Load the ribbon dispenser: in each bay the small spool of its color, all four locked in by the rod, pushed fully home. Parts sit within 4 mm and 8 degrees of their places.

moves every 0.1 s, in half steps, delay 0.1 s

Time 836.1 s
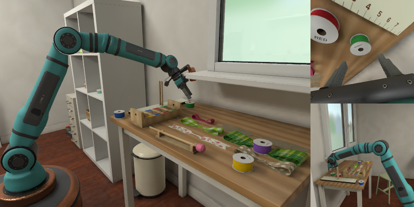C515 R548577549553584488522500598078

R498534501
R497530500
R498520501
R497512500
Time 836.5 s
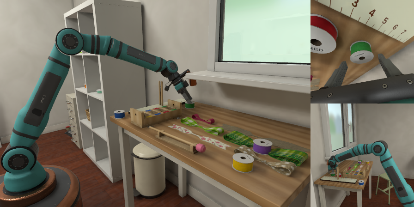C515 R549584549553584488522500598078

hold
hold
hold
R498496501500500500477
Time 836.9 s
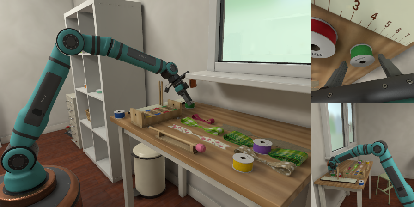C515 R549586549553584488522500598078

hold
hold
hold
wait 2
R497480500
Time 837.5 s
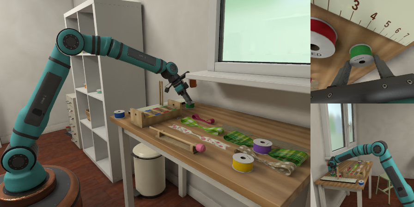C515 R549586549553584488522500598057

R497458500
R497422500
R494396499
R492392499501496502500
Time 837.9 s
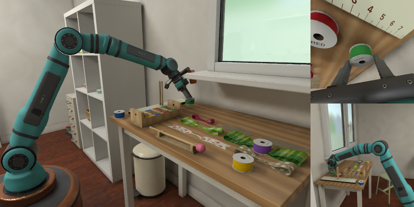C515 R549577549553584488522500598057

R485402496501492502500
R467432479500482503500
R442458458500472503500
R417476434500468503500
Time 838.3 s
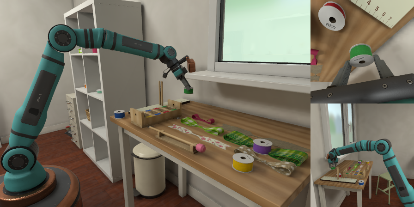C515 R545562547553585492515500599057

R403484422501468502500
R400490415501470502500
R399494413501472502500
R399496410498474501500
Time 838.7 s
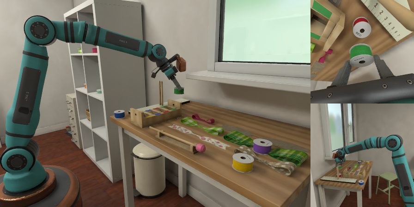C515 R529560534553585503495500600057

R399498410498476501500
R399500410500478500500
R399502410502478499500
R399502410502478499500
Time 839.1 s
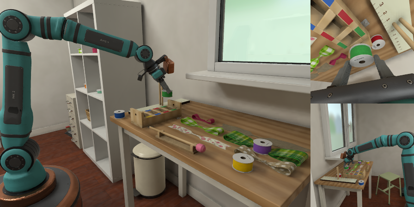C515 R511560518552585510480500598057

R399502410499476498500
R402504411499476498500
R400506412499476498500
R403508412502478499500
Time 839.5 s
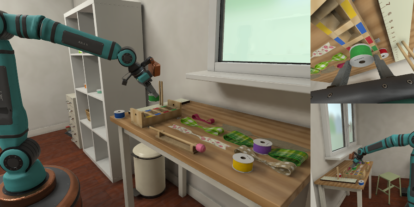C515 R493561502551584518466500594057

R406508415500478500500
R421508429500482500500
R437506445499486498500
R455506459499490498500
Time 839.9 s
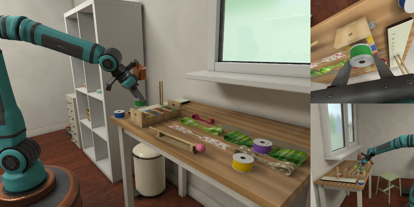C515 R478563488549584525455500589057

R464504467500490500500
R467504472500492500500
R468504474500492500500
R468506474500492500500
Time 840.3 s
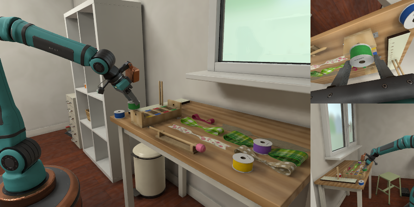C515 R471564482548583528449500586057

R469508471500490500500
R466514468500490500500
R464518467500488500500
R476524478500488500500
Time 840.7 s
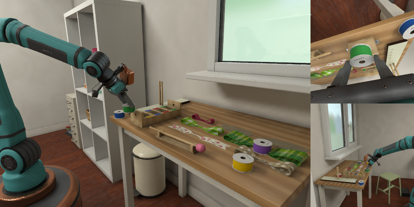C515 R466566478547583530445500584057

R494528492500490500500
R514522509
R526506518500496500500
R525484521
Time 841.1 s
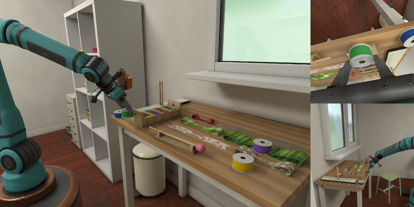C515 R465571476545583533440500580057

R521474519
R521470519
R524474519
R528482524
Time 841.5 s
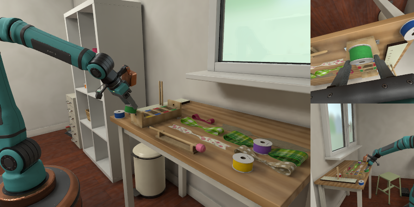C515 R470567479544583534439500579057

R529490526
R529496526
R528498524
R528488521
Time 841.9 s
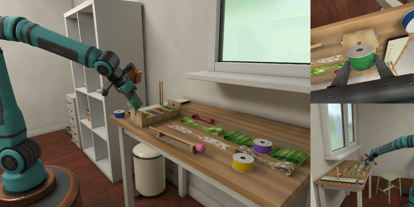C515 R475566484544583534439500579057

R531478525
R548484539498500504500
R567496555493500508500
R587510570491500512500
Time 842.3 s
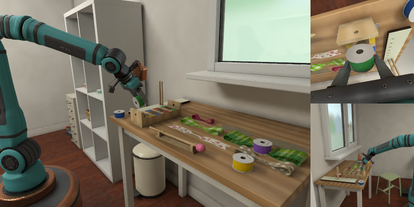C515 R482564489543584533439500579057

R596516576491500512500
R598520579493500510500
R598522579492500509500
R594522577492500509500
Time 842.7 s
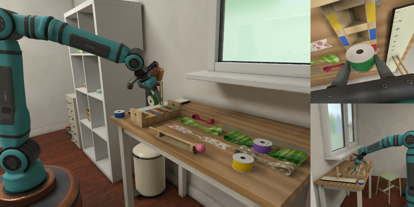C515 R498567500537588529439500580057

R587520570492500509500
R566518553494500509500
R544514537495500506500
R520506520
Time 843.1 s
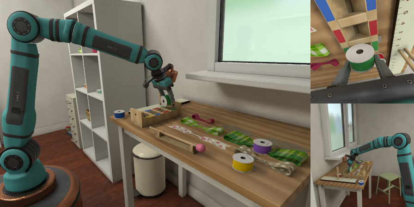C515 R515572513531592523439500580057

R506500508498500501500
hold
hold
hold
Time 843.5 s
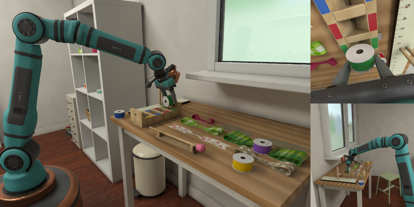C515 R517572515530593522439500580057

R498502501498492501500
R500506503496486505500
R500518503495486506500
R501524502
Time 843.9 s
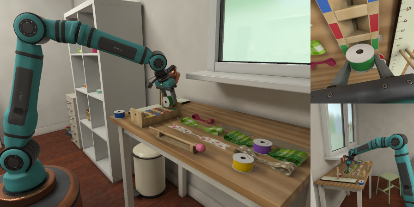C515 R517573515528593523436500577057

R498528501
R498524501
R497518500
R497510500
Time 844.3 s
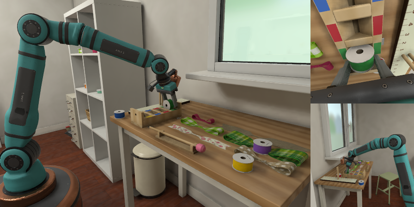C515 R517579516525594522434500575057

R497504500
R497500500500500500513
hold
hold
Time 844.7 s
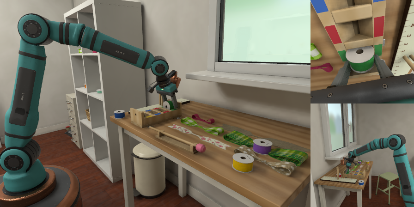C515 R517580515525594522434500575067

hold
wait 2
R498476501500500500508
R498456501
R503446510502498499500
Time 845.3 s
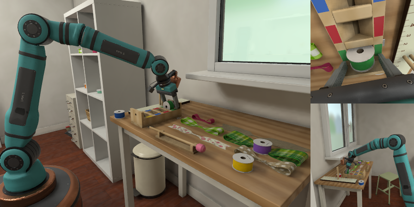C515 R517578515525594522434500575078

R507456522502496496500
R519472553504492495500
R528484579504490495500
R535496598504490495500
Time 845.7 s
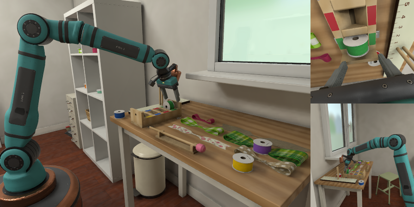C515 R519571521526593524432500573078

R535508601505490494500
R529518583506492495500
R519522560506492495500
R508516531
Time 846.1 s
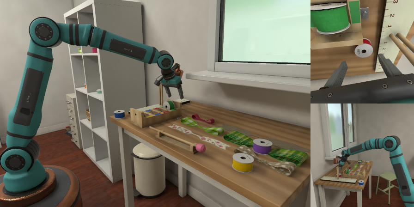C515 R526573537527592528428500569078

R502506513
hold
hold
R497510500
R498524501
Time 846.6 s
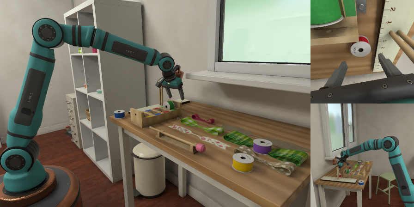C515 R527575540528591530427500568078

R498536501
R500538500
R498534501
R497528500
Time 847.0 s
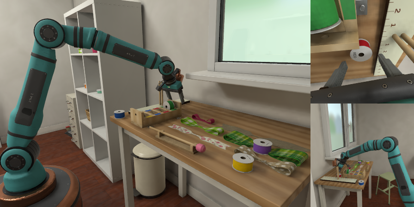C515 R527581540528591530427500568078

R497518500
R497510500
hold
R498500501
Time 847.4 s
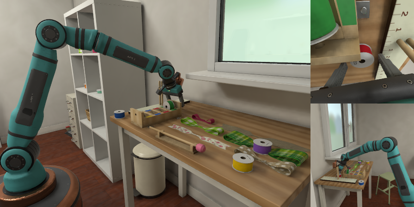C515 R527585540528591530427500568078

hold
R497498500500500500477
R497496500
hold
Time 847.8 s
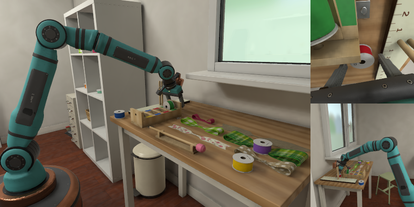C515 R527586540528591530427500568070

hold
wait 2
R497480500
R497460500
R496426498
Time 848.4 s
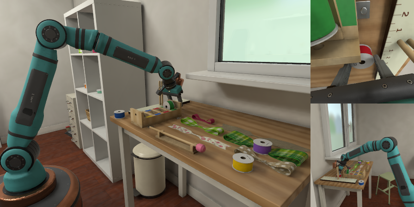C515 R527585540527591530427500568057

R491402494500502500500
R479394481500504500500
R462400466500504500500
R440418442500506500500
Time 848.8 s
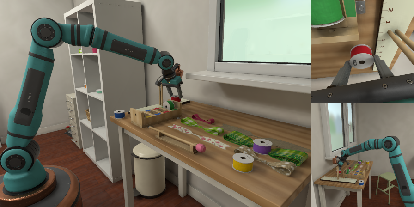C515 R526571539528591530427500569057

R423434425500506500500
R409452413500506500500
R404466409
R403482408500504500500
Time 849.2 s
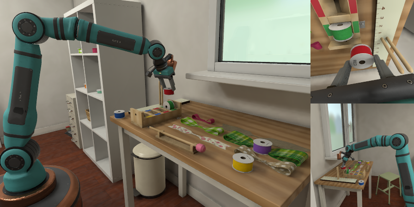C515 R514558527529591529430500571057

R401492406500506500500
R402500403
R402504403497506500500
R402510403
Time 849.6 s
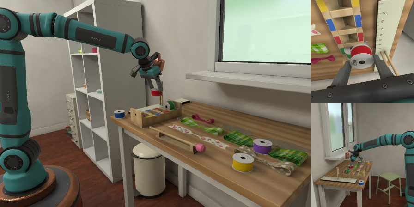C515 R496556510530591529432500573057

R404514407498504501500
R409518410498504501500
R417520417498506501500
R432520431
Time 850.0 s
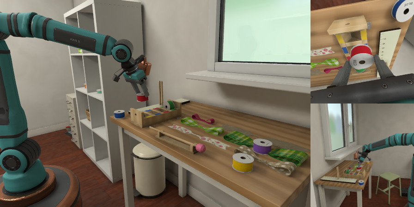C515 R479559494531591527434500575057

R446518443500504500500
R457518455
R459518458500502500500
R460522455498504501500
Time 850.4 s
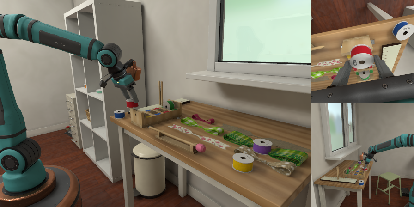C515 R469563483532591527436500576057

R461528454498506501500
R477532465498506501500
R497532482500506500500
R520524503
